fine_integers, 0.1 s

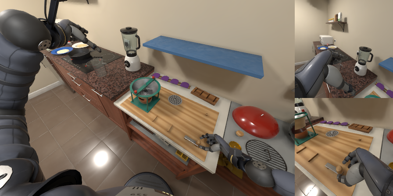R 370 -252 921, 15 62 -77, 97 -23 0, 22, tips 15 21 124, 15 72 125, 7 43 74, -10 40 66, -21 39 60. L 537 318 1350, 72 -28 -63, -59 -73 -34, 96, tips 15 12 123, 21 -106 124, 4 -106 125, -13 -107 122, -28 -104 102. Base. Camera 129 13 1483, 68 11 -73, 17 -99 0
37029,-25185,92096,-20516,-16181,-7498,2158,1495,2120,12419,1532,7222,12540,654,4334,7391,-960,4008,6621,-2138,3869,5991,53682,31813,134982,-25643,11409,-13279,9600,1504,1196,12310,2111,-10564,12424,400,-10618,12530,-1255,-10691,12154,-2816,-10436,10223,0,0,0

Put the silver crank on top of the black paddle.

37107,-24441,91206,-20528,-16175,-7483,2182,1505,2045,12415,1529,7210,12536,652,4341,7409,-966,4010,6592,-2119,3865,5995,53650,31827,134997,-25637,11409,-13288,9600,1502,1195,12310,2112,-10562,12425,400,-10616,12531,-1257,-10692,12153,-2816,-10435,10223,-10,-1,2
